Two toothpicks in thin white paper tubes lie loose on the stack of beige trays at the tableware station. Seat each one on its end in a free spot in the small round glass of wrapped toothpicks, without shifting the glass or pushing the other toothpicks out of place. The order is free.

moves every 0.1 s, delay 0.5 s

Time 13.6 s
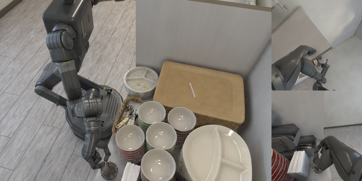C551 R477695316553576462441501419000t517536607i519552608m506543571r490540563l478539557e431716396 L501634505451494413413504548096t515512623i521394624m504394625r487393622l472396602e475682618

hold
R501506501500500498500
R501513501499500496500
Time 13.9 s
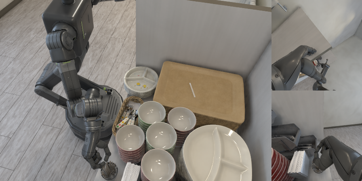C551 R477695316553576462441501419000t517536607i519552608m506543571r490540563l478539557e432716396 L501634505451494413413504548096t515512623i521394624m504394625r487393622l472396602e475682618

R501521501499500496500
R500524501
R500526501499501499500
R500526501
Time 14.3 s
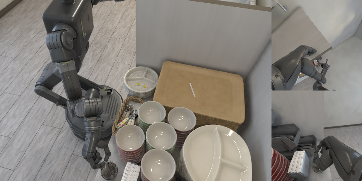C551 R478695316554575462441501419000t517536607i519552608m506543571r490540563l478539557e431717397 L501634505451494413413504548096t515512623i521394624m504394625r487393622l472396602e475681618

R500524501e491509511
R500521501
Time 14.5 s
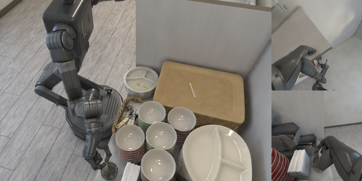C551 R478699316556573461441502419000t517536607i519552608m506543571r490540563l478539557e431719400 L501634505451494413413504548096t515512623i521394624m504394625r487393622l472396602e475682618

R500517501
R500515501
